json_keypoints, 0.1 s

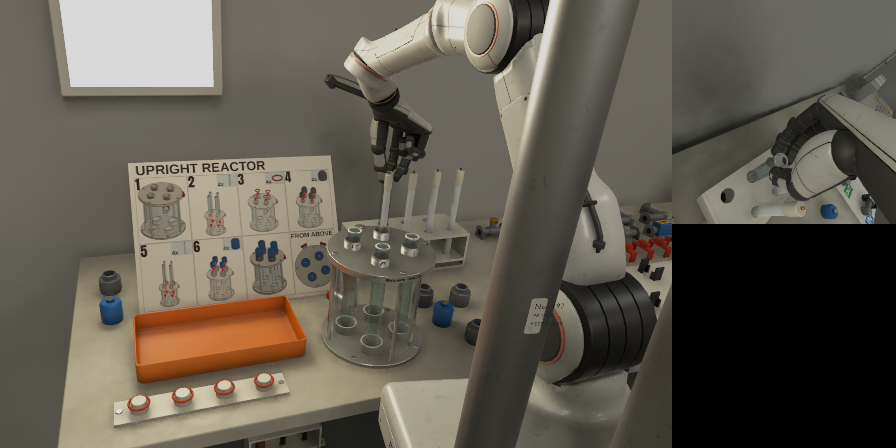R 757 49 222, 0 0 -100, 64 -77 0, 13, tips 21 48 176, 34 84 178, 8 81 177, -14 58 83, -31 58 75. Base. Camera -405 374 642, 89 -16 -42, -15 -99 7
{"arm": {"points": [756.9, 49.1, 342.3, 746.2, 61.6, 222.3, 767.4, 36.4, 222.3], "thumb": [21.4, 47.8, 175.9], "index": [34.4, 83.5, 178.1], "middle": [8.2, 80.7, 177.2], "ring": [-14.1, 58.0, 82.8], "little": [-30.5, 58.2, 75.1]}, "base": [0.0, 0.0, 0.000]}

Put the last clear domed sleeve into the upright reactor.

{"arm": {"points": [756.1, 48.7, 350.4, 748.5, 55.5, 230.4, 763.9, 42.5, 230.4], "thumb": [24.4, 74.4, 166.4], "index": [31.3, 68.6, 172.1], "middle": [7.7, 70.2, 172.5], "ring": [-14.6, 58.6, 81.2], "little": [-30.3, 58.9, 73.1]}}
